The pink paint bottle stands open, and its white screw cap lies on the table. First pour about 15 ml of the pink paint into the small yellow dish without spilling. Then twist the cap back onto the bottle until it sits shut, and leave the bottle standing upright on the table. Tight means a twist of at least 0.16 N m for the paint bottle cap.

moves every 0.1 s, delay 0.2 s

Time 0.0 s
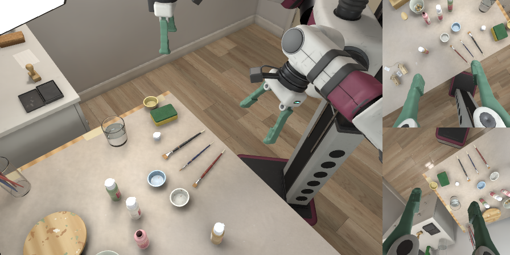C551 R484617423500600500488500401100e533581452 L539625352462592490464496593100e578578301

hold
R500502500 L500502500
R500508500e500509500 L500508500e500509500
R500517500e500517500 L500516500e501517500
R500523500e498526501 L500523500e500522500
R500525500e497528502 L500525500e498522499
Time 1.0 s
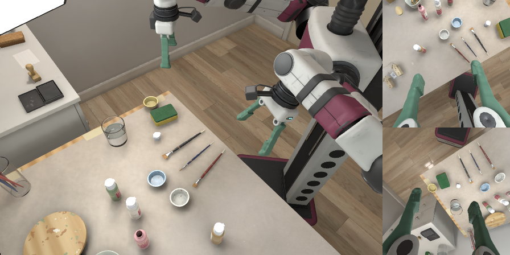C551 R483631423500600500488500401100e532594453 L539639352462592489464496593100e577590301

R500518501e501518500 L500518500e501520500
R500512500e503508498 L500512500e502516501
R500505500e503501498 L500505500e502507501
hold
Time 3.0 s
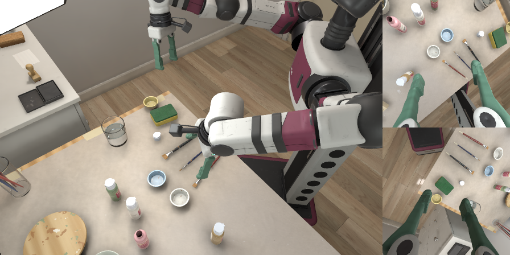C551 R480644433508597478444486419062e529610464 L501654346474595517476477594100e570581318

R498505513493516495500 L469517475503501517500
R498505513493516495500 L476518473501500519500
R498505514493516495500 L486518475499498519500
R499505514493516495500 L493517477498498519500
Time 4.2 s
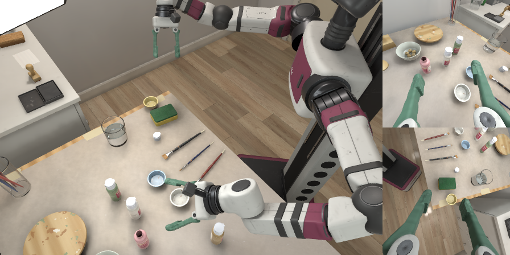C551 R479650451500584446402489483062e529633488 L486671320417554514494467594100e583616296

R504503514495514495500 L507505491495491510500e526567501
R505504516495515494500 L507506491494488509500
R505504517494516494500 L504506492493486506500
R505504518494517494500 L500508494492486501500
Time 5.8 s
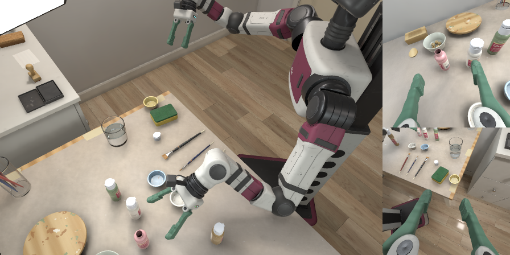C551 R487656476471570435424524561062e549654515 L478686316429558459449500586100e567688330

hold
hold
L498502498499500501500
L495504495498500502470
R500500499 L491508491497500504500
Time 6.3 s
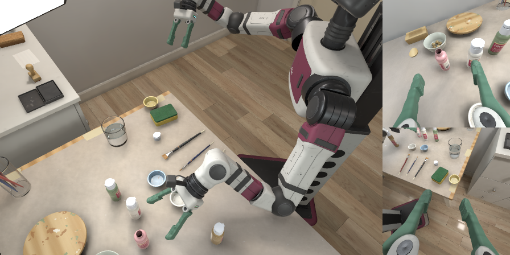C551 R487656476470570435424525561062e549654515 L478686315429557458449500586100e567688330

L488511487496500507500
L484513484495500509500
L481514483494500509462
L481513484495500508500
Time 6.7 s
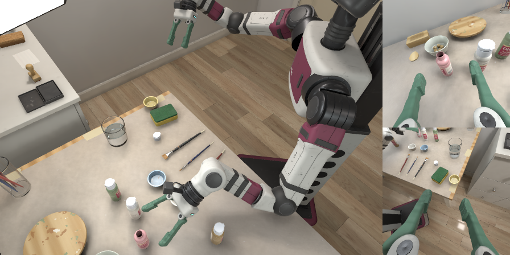C551 R487656476470570435424525561062e549654515 L473690311425549455449500586090e568689331

L482510486496500507500
L485507489497500506500
L488504492498501504500
L492502495498501502500
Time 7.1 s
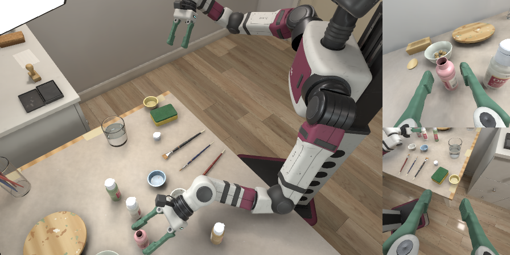C551 R487656476470570435424525561062e549654515 L465695304421538452448500586055e567690332

L495501497499500501500
hold
hold
L500500500500500501465
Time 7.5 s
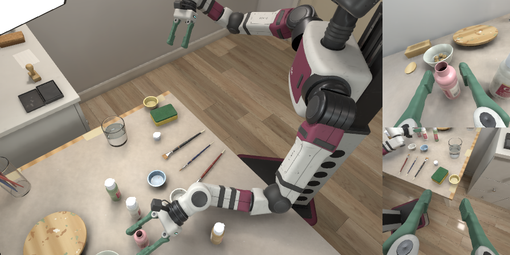C551 R487656476470570435424525561062e549654515 L462696302420535452449501586056e565689333

hold
L500500500500500500500
hold
hold
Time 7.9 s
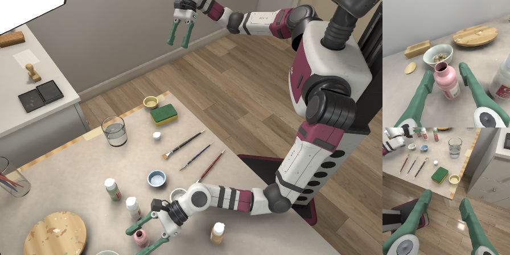C551 R487656476470570435424525561062e549654515 L462696302419534452449500586053e565689333

hold
hold
hold
hold
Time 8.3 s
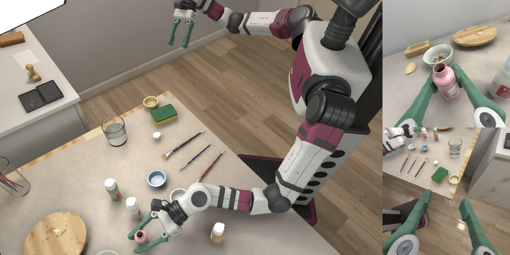C551 R487656476470570435424525561062e549654515 L462696302419534452449500586025e565689333

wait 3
L501497500
L501492501
L504484502
R501500501 L508476505501500501500
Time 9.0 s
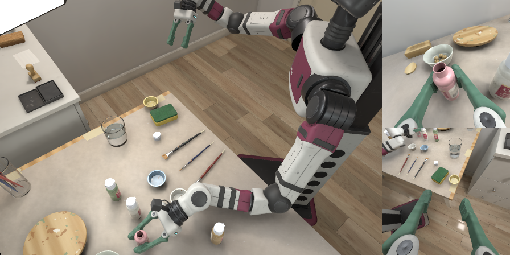C551 R487656476470570435424525561062e549654515 L462695302419534452449500586024e565689333

L513470511502501502500
L515467518503503502500
L513468527505506501500
L508472536506508500500
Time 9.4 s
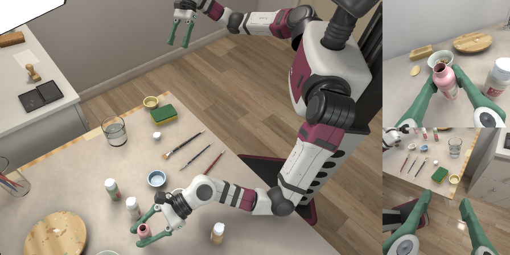C551 R487656476470570435424525561062e549654515 L465686305418534453450498586024e567688330

L499479543507510498500
L492486548508513496500
L487491550509515496500
L484496551509515496500
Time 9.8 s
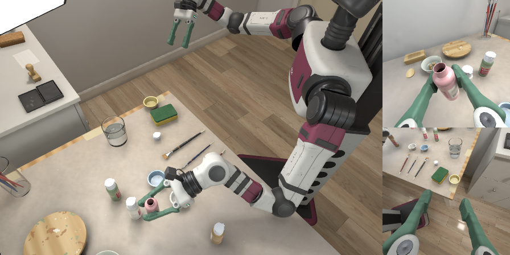C551 R487656476470570435424525561062e549654515 L469674319414537466460490591024e566688330

L482499551508515496500
L482501551508515496500
L484503552508514497500
L486505552508514497500
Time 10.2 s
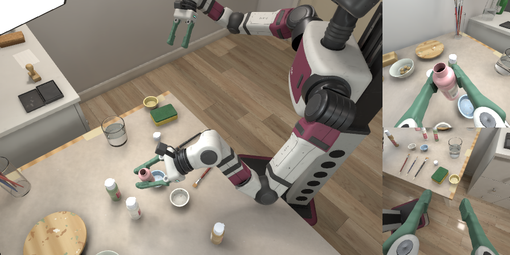C551 R487656476470570435424525561062e549654515 L462672342412546490479481596024e555688341

L489505552508513496500
L491505553507513495500
L494504553507512495500
L498504553507512495500
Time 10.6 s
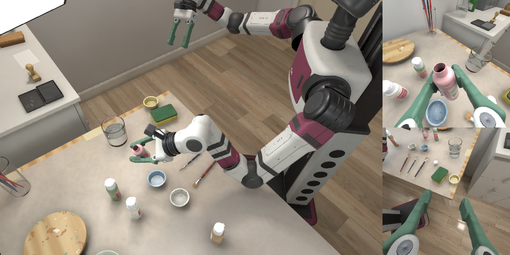C551 R487656476470570435424525561062e549654515 L456674365415550514498470595024e548687354

L501504553507512494500
L502504553506512494500
L503505553506512494500
L503505553506512493500
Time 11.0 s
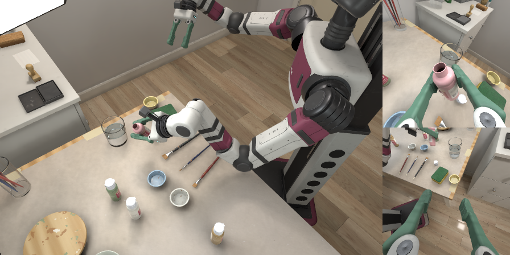C551 R487656476470570435424525561062e549654515 L455676388423555534512460591024e544686367

L504506553506511493500
L504507551506511494500
L504508551506511495500
L504511550505511495500
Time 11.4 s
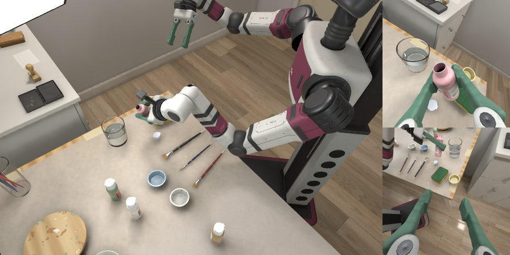C551 R487656476470570435424525561062e549654515 L456678412437558551523451584024e541682380

L506515548505510494500
L508518546506510493500
L508519540505509493500
L508518531504507494500
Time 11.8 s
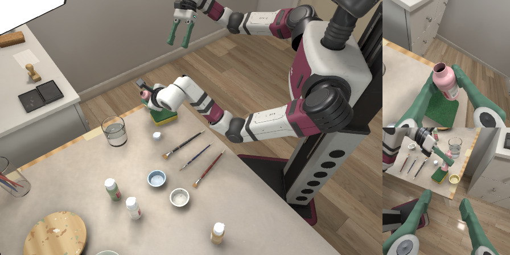C551 R487656476470570435424525561062e549654515 L458684435452558565531442575024e540678389

L507514521503505496500
L505510512501503497500
hold
hold
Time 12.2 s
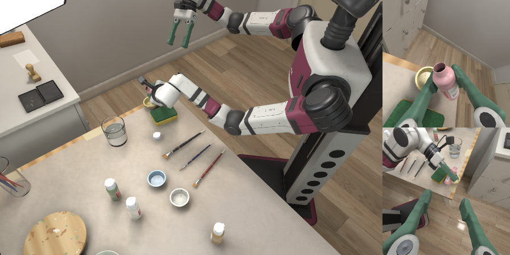C551 R487656476470570435424525561062e549654515 L462691450465558574534434567024e539675394

L500500499
hold
hold
hold
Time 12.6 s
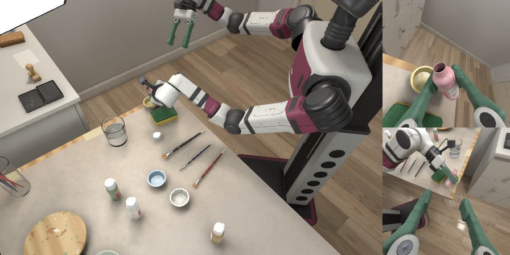C551 R487656476470570435424525561062e549654515 L463693451467558574534434567024e539674394

hold
hold
hold
hold
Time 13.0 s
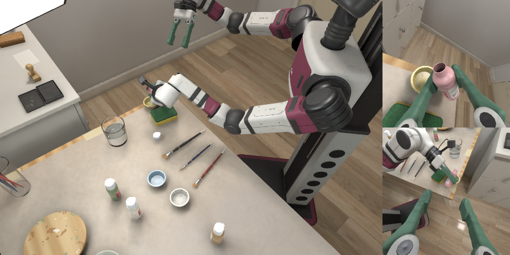C551 R487656476470570435424525561062e549654515 L462693451467558574534434567024e539674394

hold
hold
hold
hold
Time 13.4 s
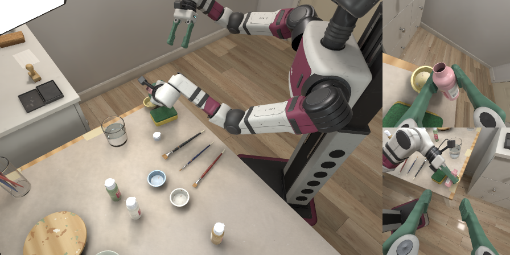C551 R487656476470570435424525561062e549654515 L462693451467558574534434567024e539674394

hold
hold
hold
hold
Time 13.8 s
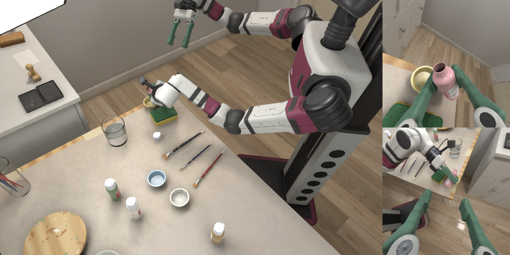C551 R487656476470570435424525561062e549654515 L462693451467558574534434567024e539674394

hold
hold
hold
hold
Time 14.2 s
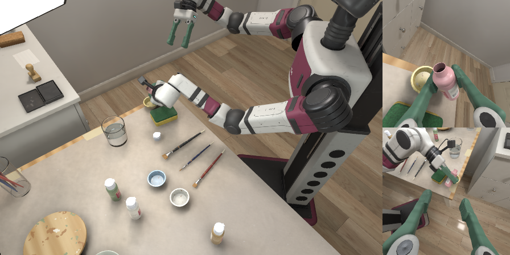C551 R487656476470570435424525561062e549654515 L462693451467558574534434567024e539674394

hold
hold
hold
hold
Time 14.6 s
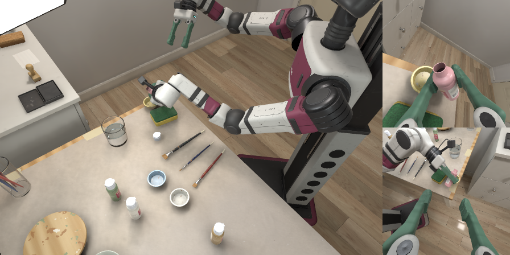C551 R487656476470570435424525561062e549654515 L462693451467558574534434567024e539674394

hold
hold
hold
hold
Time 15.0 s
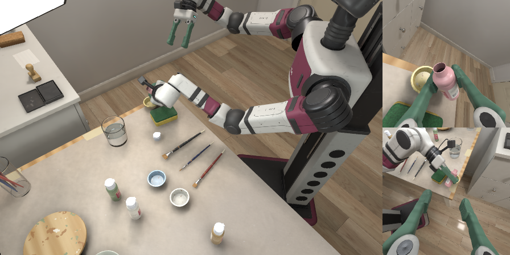C551 R487656476470570435424525561062e549654515 L462693451467558574534434567024e539674394

hold
hold
hold
hold
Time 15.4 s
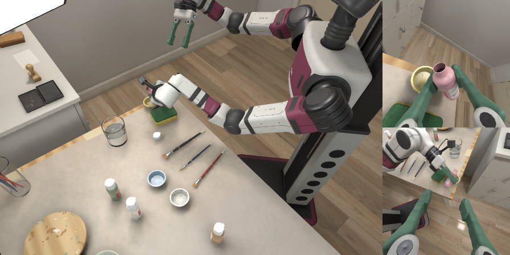C551 R487656476470570435424525561062e549654515 L462693451467558574534434567024e539674394

hold
hold
hold
hold
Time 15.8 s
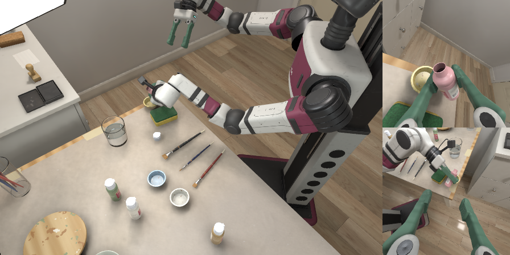C551 R487656476470570435424525561062e549654515 L462693451467558574534434567024e539674394

hold
hold
hold
hold
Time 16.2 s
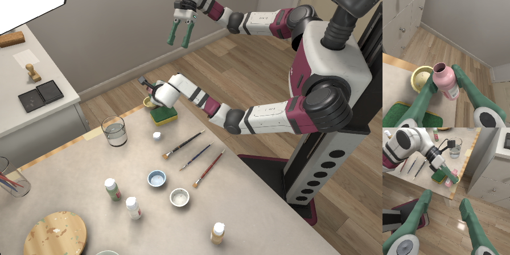C551 R487656476470570435424525561062e549654515 L462693451467558574534434567024e539674394

hold
hold
hold
hold
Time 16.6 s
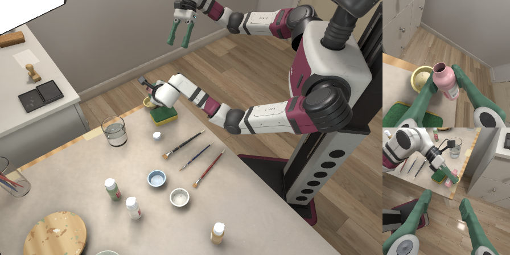C551 R487656476470570435424525561062e549654515 L462693451467558574534434567024e539674394

hold
hold
hold
hold
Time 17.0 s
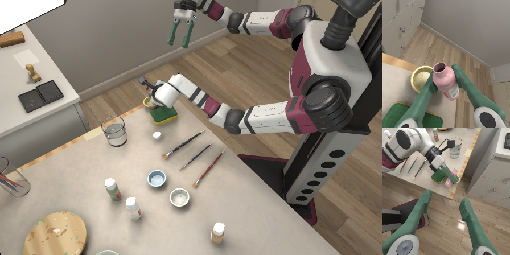C551 R487656476470570435424525561062e549654515 L462693451467558574534434567024e539674394

hold
L502499500502499497500
L503499501504499493500
L505499501505498489500
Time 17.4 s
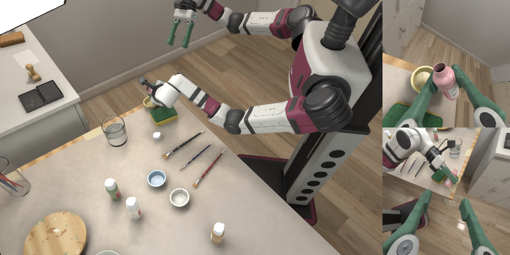C551 R487656476470570435424525561062e549654515 L462693451467558574534434567024e539674394

L506498501506498486500
L505498501507497485500
L503499501507497485500
L502500501507497486500
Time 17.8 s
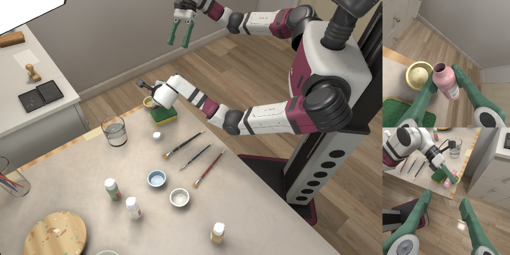C551 R487656476470570435424525561062e549654515 L464692451474558577521425563024e537673393

L501499501507497486500
L501499501506497489500
L501499501504498492500
L501499501503498493500
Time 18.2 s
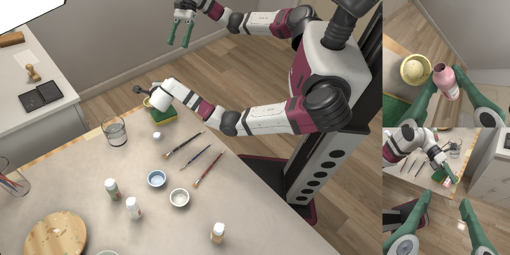C551 R487656476470570435424525561062e549654515 L465692452482554582500416555024e534671390

L500499501503498494500
L500500500504498494500
L500500500504498494500
L500500500502499495500
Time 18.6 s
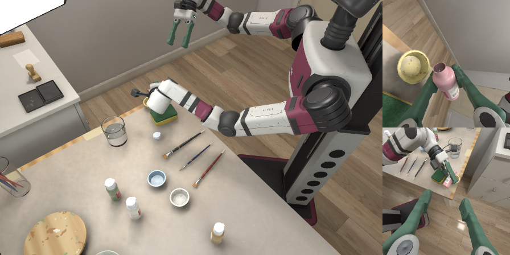C551 R487656476470570435424525561062e549654515 L466692453486551585488414550024e533670389

L500499500501499497500
L500499500501499498500
hold
hold
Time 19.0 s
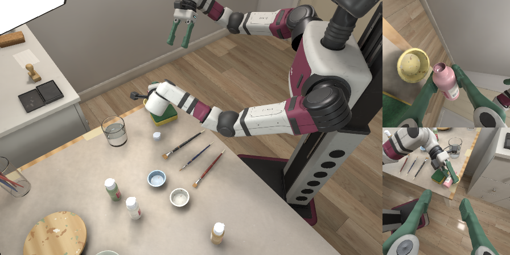C551 R487656476470570435424525561062e549654515 L465692453487549586480413546024e532669388

hold
hold
hold
hold
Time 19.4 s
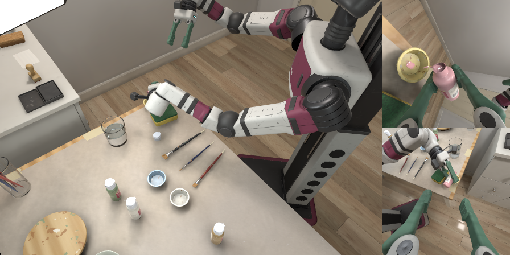C551 R487656476470570435424525561062e549654515 L465692453487549587479413546024e532669388

hold
hold
hold
hold
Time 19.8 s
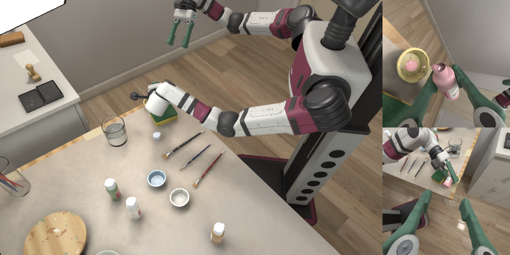C551 R487656476470570435424525561062e549654515 L465692453487549587480413546024e532669388

hold
hold
hold
hold
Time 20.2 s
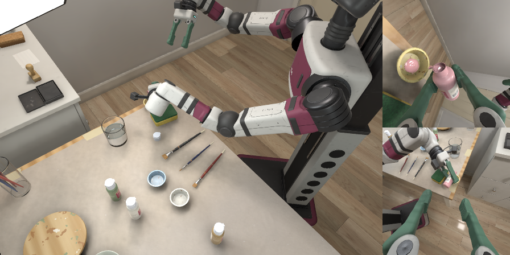C551 R487656476470570435424525561062e549654515 L465692453487549587480413546024e532669388

hold
hold
hold
hold
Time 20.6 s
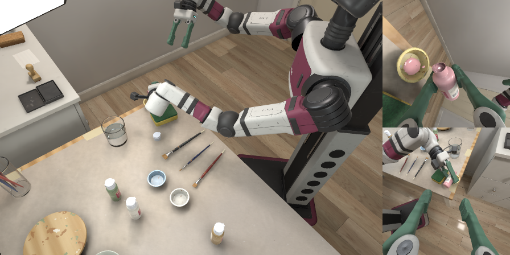C551 R487656476470570435424525561062e549654515 L465692453487549587480413546024e532669388

hold
hold
hold
hold
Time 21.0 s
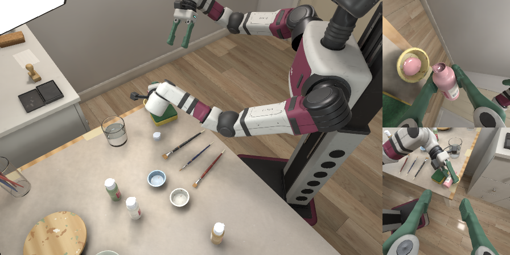C551 R487656476470570435424525561062e549654515 L465692453487549587480413546024e532669388

hold
hold
hold
hold
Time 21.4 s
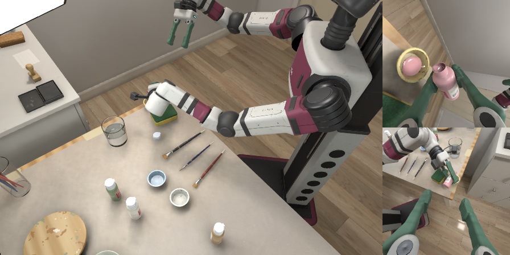C551 R487656476470570435424525561062e549654515 L465692453487549587480413546024e532669388

hold
hold
hold
hold
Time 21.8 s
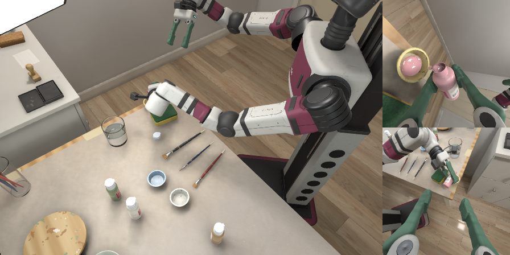C551 R487656476470570435424525561062e549654515 L465692453487549587480413546024e532669388

hold
hold
hold
hold
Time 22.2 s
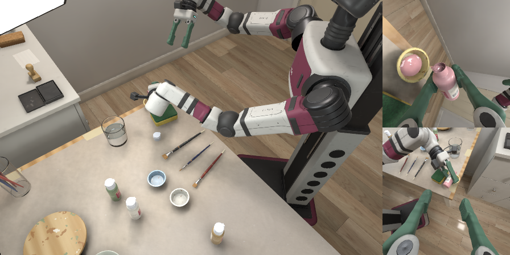C551 R487656476470570435424525561062e549654515 L465692453487549587480413546024e532669388

hold
hold
hold
hold
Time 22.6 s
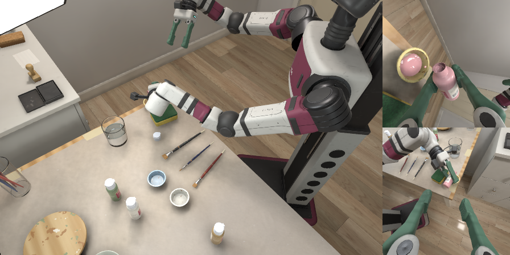C551 R487656476470570435424525561062e549654515 L465692453487549587480413546024e532669388

hold
hold
hold
hold
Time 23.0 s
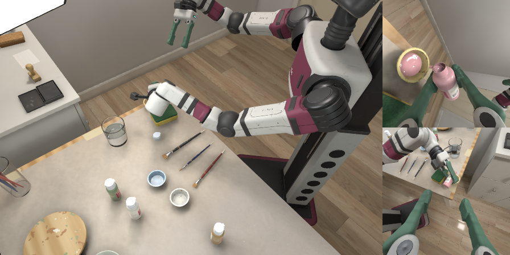C551 R487656476470570435424525561062e549654515 L465692453487549587480413546024e532669388

hold
hold
hold
L500500500501500499500
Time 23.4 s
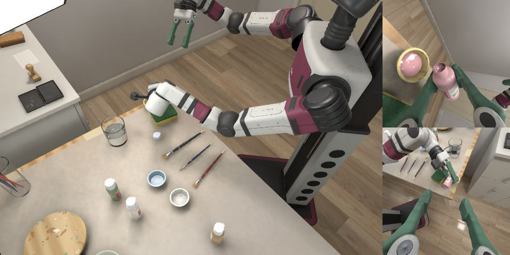C551 R487656476470570435424525561062e549654515 L465692453487549587480413546024e532669388

L500500500501499498500
L500499500501499498500
hold
hold
